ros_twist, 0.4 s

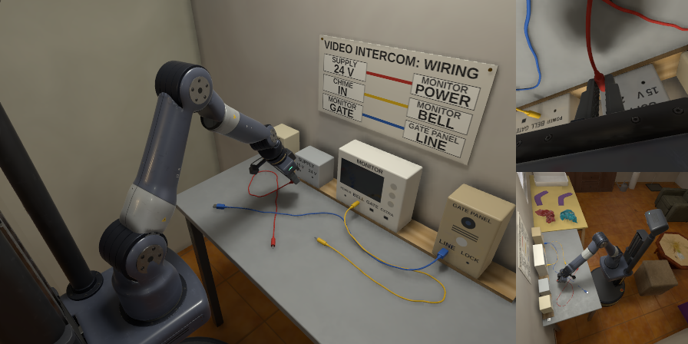R 620 75 83, 47 -8 -88, 15 99 -1, 11. Base. Camera -36 -611 768, 49 66 -56, 77 -64 -8

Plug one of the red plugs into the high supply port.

twist: {linear: {x: 0.079, y: 0.010, z: -0.053}, angular: {x: 0.02, y: 0.00, z: 0.28}}
gripper: {position: 0.000}
cmd_vel: {linear: {x: 0.000, y: 0.000}, angular: {z: 0.000}}
